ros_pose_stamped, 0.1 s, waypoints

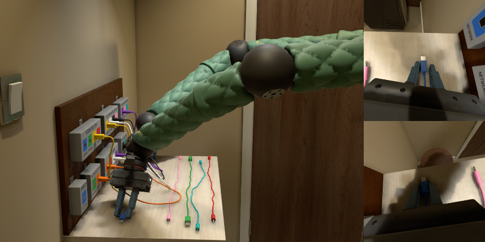R 956 -357 816, 3 -60 -80, -100 -6 0, 24. L 967 211 816, 17 57 -80, 96 -28 1, 24. Base. Camera 759 1258 1300, 4 -98 -20, -100 -4 0
right_pose: {position: {x: 0.9562, y: -0.3567, z: 0.8156}, orientation: {x: 0.690, y: -0.651, z: 0.229, w: 0.218}}
right_gripper: {position: 0.0243}
left_pose: {position: {x: 0.9667, y: 0.2109, z: 0.8158}, orientation: {x: -0.758, y: -0.571, z: -0.254, w: 0.187}}
left_gripper: {position: 0.0243}
base: {forward: 0.0000, left: 0.0000, turn_left: 0.000}

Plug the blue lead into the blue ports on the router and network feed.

right_pose: {position: {x: 0.9562, y: -0.3567, z: 0.8156}, orientation: {x: 0.690, y: -0.651, z: 0.229, w: 0.217}}
right_gripper: {position: 0.0003}
left_pose: {position: {x: 0.9667, y: 0.2109, z: 0.8158}, orientation: {x: -0.757, y: -0.572, z: -0.254, w: 0.190}}
left_gripper: {position: 0.0003}
base: {forward: 0.0003, left: 0.0000, turn_left: -0.001}
